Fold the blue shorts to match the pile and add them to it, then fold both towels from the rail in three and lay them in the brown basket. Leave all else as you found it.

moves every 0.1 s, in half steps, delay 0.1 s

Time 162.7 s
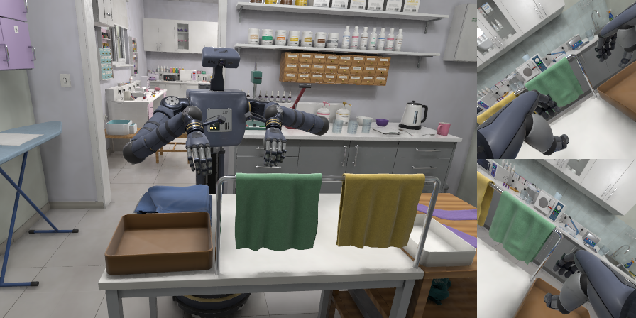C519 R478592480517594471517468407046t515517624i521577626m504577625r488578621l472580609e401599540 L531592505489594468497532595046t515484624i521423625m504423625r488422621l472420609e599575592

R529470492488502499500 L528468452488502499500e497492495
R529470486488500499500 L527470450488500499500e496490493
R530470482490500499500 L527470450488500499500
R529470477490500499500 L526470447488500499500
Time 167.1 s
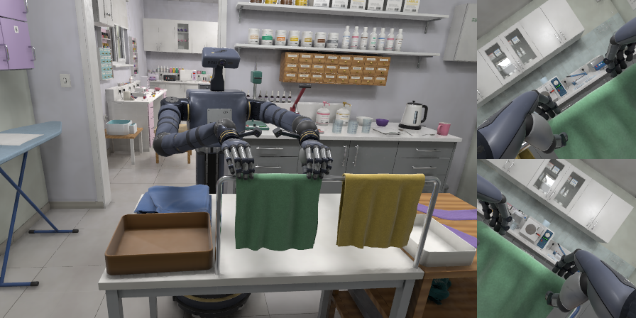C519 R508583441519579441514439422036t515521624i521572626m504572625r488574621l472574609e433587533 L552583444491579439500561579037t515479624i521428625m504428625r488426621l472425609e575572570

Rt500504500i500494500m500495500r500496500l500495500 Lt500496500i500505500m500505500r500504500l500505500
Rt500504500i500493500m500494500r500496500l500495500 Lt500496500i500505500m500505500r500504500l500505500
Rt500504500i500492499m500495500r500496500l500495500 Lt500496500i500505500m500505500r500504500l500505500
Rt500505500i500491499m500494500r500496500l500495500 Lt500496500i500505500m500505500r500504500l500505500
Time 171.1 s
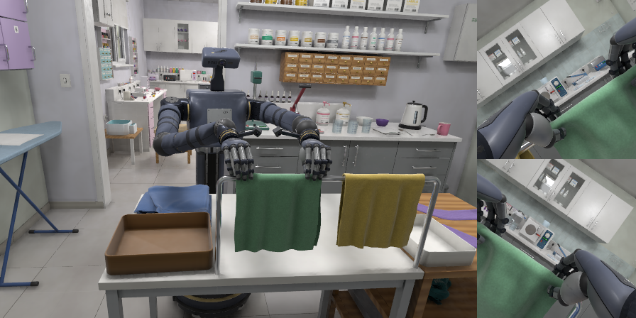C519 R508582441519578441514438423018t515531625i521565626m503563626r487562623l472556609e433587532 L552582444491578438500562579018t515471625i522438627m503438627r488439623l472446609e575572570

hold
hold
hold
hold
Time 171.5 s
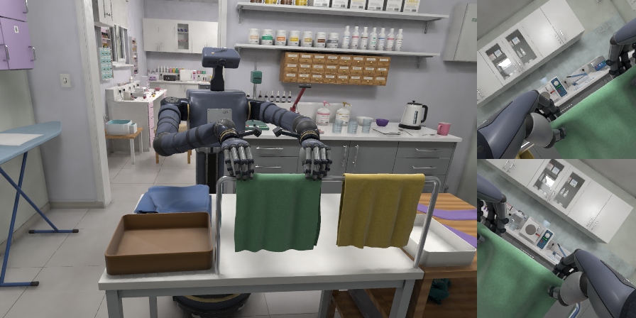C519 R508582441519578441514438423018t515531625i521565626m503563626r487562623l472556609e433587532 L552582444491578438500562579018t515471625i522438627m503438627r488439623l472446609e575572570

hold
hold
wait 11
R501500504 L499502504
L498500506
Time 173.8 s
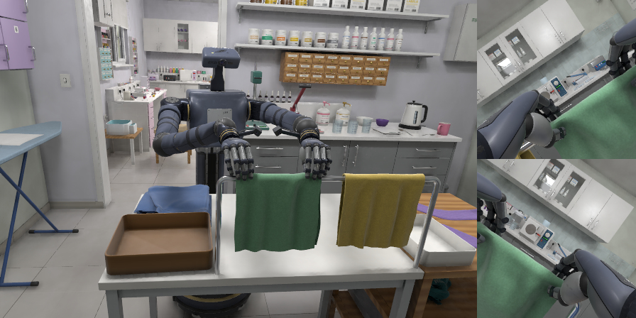C519 R508582441519579442514439422018t515531625i521565627m503563627r487562623l472556609e433587532 L552581445491579439500561579017t515470625i522438627m503438627r488440623l472446609e576572571

R501490513 L499494510
L500500506r500503499l500501500
R501504498r500497499 L502506499i499508498
R501504498 L501504496
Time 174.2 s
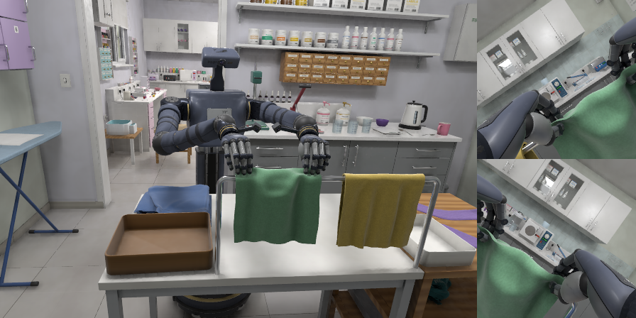C519 R508579444520578441514438423005t516539623i521558625m504561626r488559622l472556609e432587532 L552579447491578438500562579003t515462623i522444625m504443625r488443621l472446609e577571571

R500502500 L502502501r500501500
R499500502m501494498 L502502501t501491497i499508497m500503499l500501500
R501500502 L500500500
R501498504 L499498502r500501500
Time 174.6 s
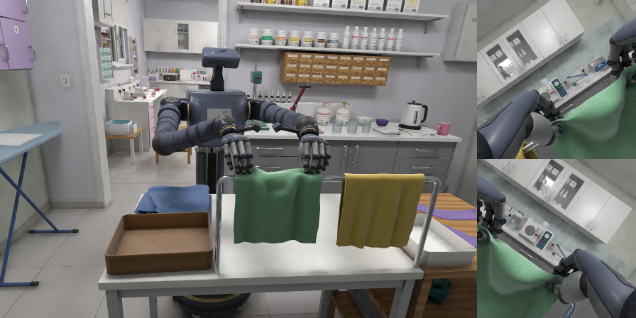C519 R508579444519578441514438423004t516540623i521558625m504560625r488558621l472556609e432587532 L552579447491578439500562579003t515462623i521445626m504444625r488444621l472447609e577571572

R501496504 L499496504
R499496504 L501494504
R498492506 L501492504r500501500
R500490506 L500490506
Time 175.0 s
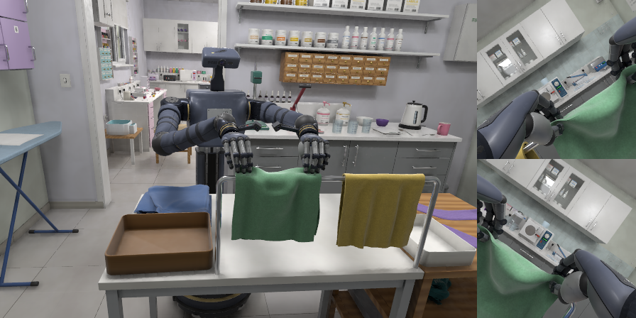C519 R508578444519579441514439422003t516540623i521558625m504557624r488557621l472556609e432587532 L552578448491579439500561579002t515462623i521445625m504444625r488445621l472448609e578571572

R500490506 L498490508
R500494506 L498492506r500501500
hold
hold
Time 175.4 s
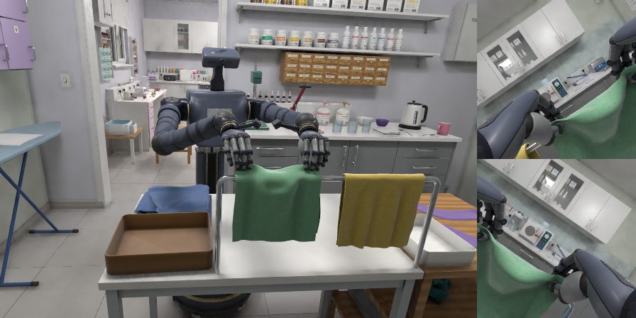C519 R508577446519579441514439422003t516540623i521558625m504557625r488557621l472556609e432586532 L552577449491579439500561579002t515462623i521445625m504444625r488446621l472448609e579571573

Lr500501500
hold
hold
Lr500501500
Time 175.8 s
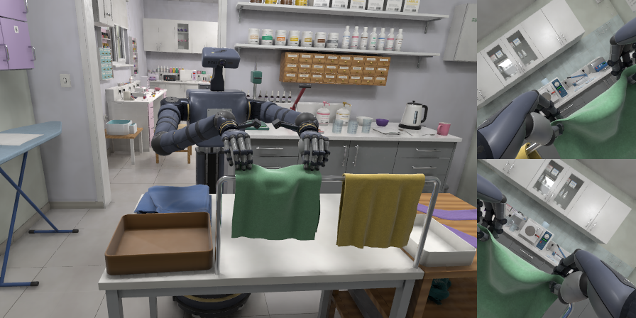C519 R508577446519579441514439422003t516540623i521558625m504557625r488557621l472556609e432586532 L552577449491579439500561579002t515462623i521445625m504444625r488447621l472448609e579571573

hold
hold
Lr500501499
hold
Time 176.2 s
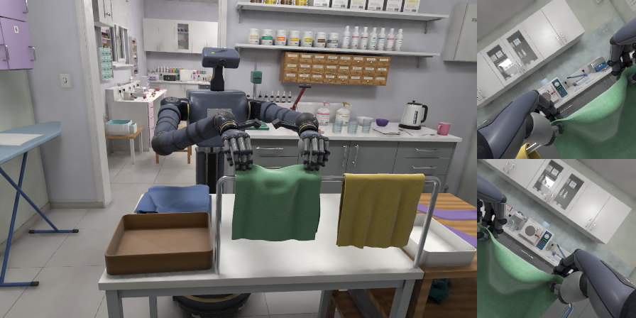C519 R508577446519579441514439422003t516540623i521558625m504557625r488557621l472556609e432586532 L552577449491579439500561579002t515462623i521445625m504444625r488448621l472448609e579571573

hold
hold
Lr500499500
hold
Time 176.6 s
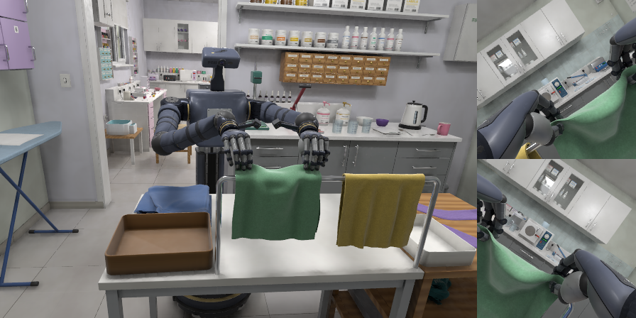C519 R508577446519579441514439422003t516540623i521558625m504557625r488557621l472556609e432586532 L552577449491579439500561579002t515462623i521445625m504444625r488449620l472448609e579571573

hold
hold
hold
hold
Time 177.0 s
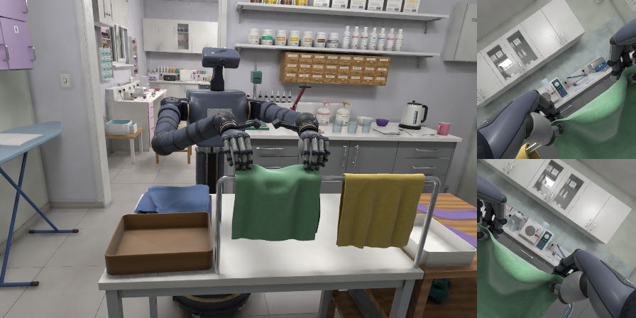C519 R508577446519579441514439422003t516540623i521558625m504557625r488557621l472556609e432586532 L552577449491579439500561579002t515462623i521445625m504444625r488448621l472448609e579571573

hold
hold
hold
hold
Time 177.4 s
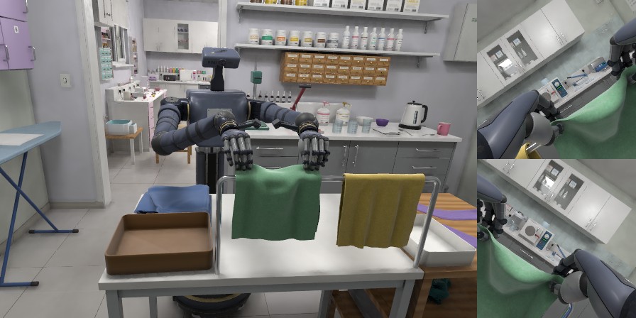C519 R508577446519579441514439422003t516540623i521558625m504557625r488557621l472556609e432586532 L552577449491579439500561579002t515462623i521445625m504444625r488448621l472448609e579571573

hold
hold
hold
hold
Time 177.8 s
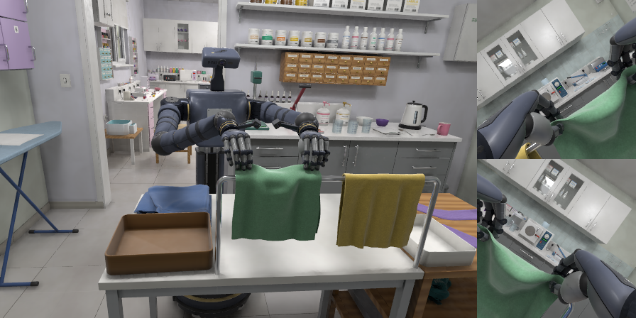C519 R508577446519579441514439422003t516540623i521558625m504557625r488557621l472556609e432586532 L552577449491579439500561579002t515462623i521445625m504444625r488448621l472448609e579571573

R500500508 L498498508
R499500516498498499500 L497500518
R497500526 L498502529498500499500e527504520
R495502532498500499500 L499504533496500499500
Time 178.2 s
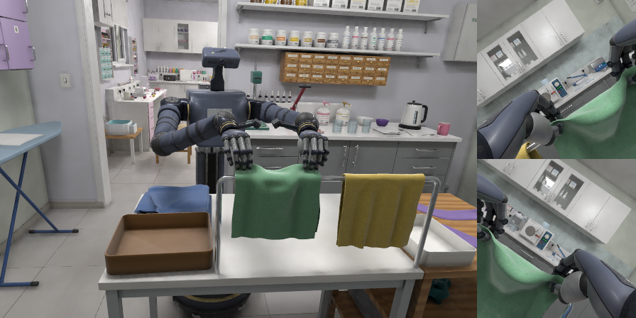C519 R508577447520578441515438423003t516540623i521558625m504557625r488557621l472556609e431587532 L551577451491579439500561579002t515462623i521445625m504444625r488448621l472448609e580571574

R497506532i500495498 L497506532
R497508530496500499500 L496508530498500499500
R497510524 L497512524498498499500
R497512518496500501500 L499514518496500499500
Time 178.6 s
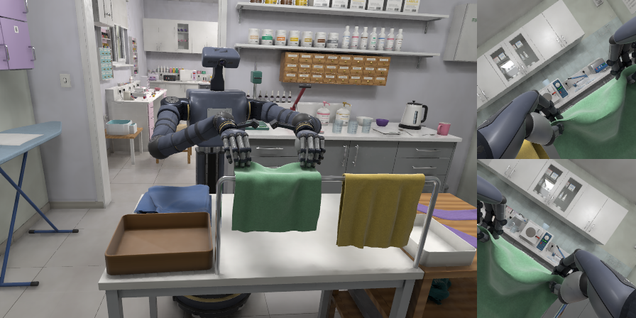C519 R507578454520577439514437424003t516540623i521558625m504557625r488557621l472556609e427591533 L551578457492577437500563577002t515462623i521445625m504444625r488448621l472448609e586574579

R498520514496500501500 L498518514496500499500
R499526512496500499500 L499526512496500499500
R499532510496500499500 L499532510496500501500
R500536508496500501500e488518507 L500534508494500500500
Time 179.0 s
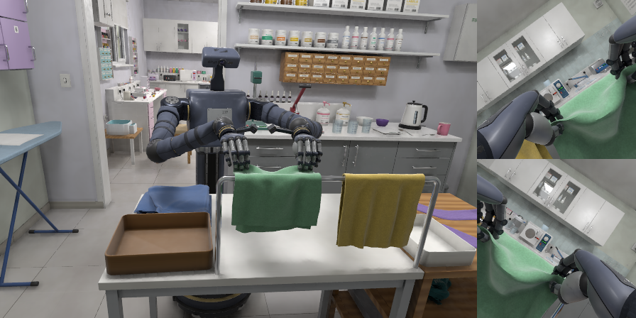C519 R507582457520575437514434426003t516540623i521558625m504557625r488557621l472556609e425596535 L551582461493575435500565576002t515462623i521445625m504444625r488448621l472448609e589579582

R501534504496500501500 L498534506
R500530500496500499500 L499532502496500499500t501491497
R499530496496500499500 L499528496496500499500
R500528492496500499500 L501528490496500499500
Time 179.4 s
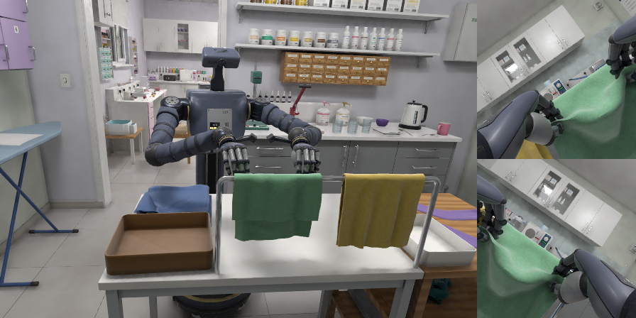C519 R507589458520573435514432428003t516540623i521558625m504557625r488557621l472556609e423600537 L551589462493573432500568573002t515462623i521445626m504444625r488448621l472448609e589586584

R502526486496500499500 L502528486
R503526484 L503526484498500501500
R500520485498500501500 L502518486496500501500
R501512490 L499512489
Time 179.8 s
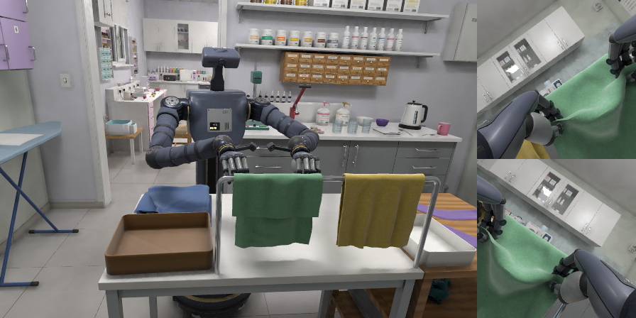C519 R507595456521571433514430430003t516540623i521558625m504557625r488557621l472556609e424603538 L551595459493572431500569572002t515462623i521445626m504444625r488448621l472448609e586590583

R502506494498500499500 L500506494
L501502498
hold
hold
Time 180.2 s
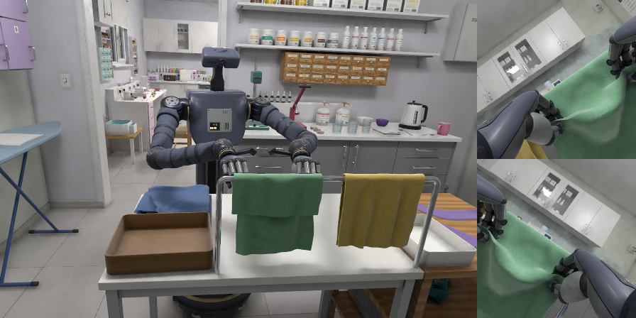C519 R508597454521570432514429431003t516540623i521558625m504557625r488557621l472556609e424604538 L551597457493571430500571571002t515462623i521445626m504444625r488448621l472448609e585592582

Lr500499500
Rt500503499i500498499m499500500r500503500l499503501 Lt501495499i500504499m500499500r500496501l499497501
Rt500491501i500508501m500509501r500510501l499512502 Lt500508501i500492500m500490501r500491501l498487502
Rt499479502i500517501m500512500r500515501l499518501 Lt500519501i500486500m500482501r500479501l499477501
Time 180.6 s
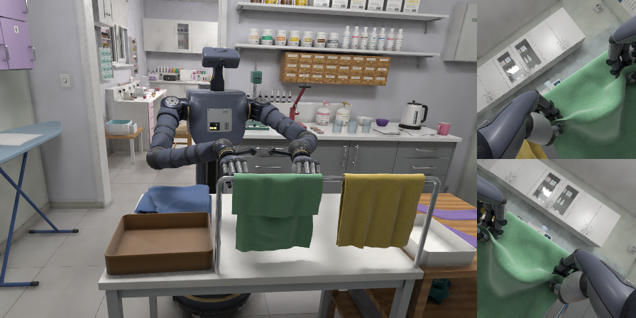C519 R508597454521570432514429431003t516540623i521558625m504557625r488557621l472556609e424604538 L551597457493571430500571571003t515462623i521444626m504444625r488447621l472447609e585592582

Rt499477501i500518500m500517500r500518500l500517500 Lt500521501i500481500m501486500r500483500l501478499
Ri500512500m500513500l501513499 Li500484500m500487500
Rl501508499 Lr500492500l502492499
Rt500498500r500502500
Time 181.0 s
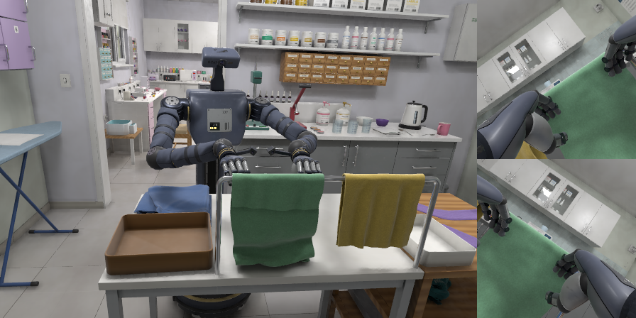C519 R508597454521570432514429431042t515519624i521576625m504574625r488576622l472575610e424604538 L551597457493571430500571571039t515481624i521426626m504427625r488428621l472424610e585592582

Ll500498500
hold
hold
hold
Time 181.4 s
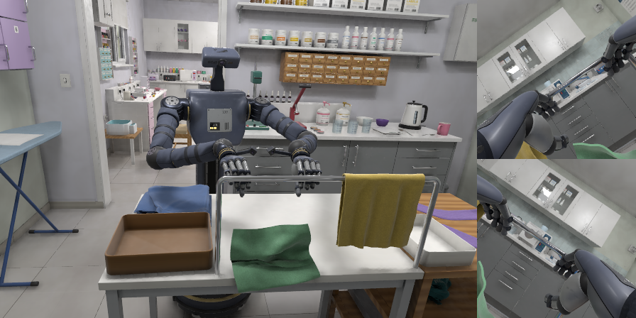C519 R508597454521570432514429431046t515516624i521577625m504577625r488578621l472580609e424604538 L551597457493571430500571571046t515484624i521423626m504423625r488422622l472420610e585592582

hold
hold
hold
hold
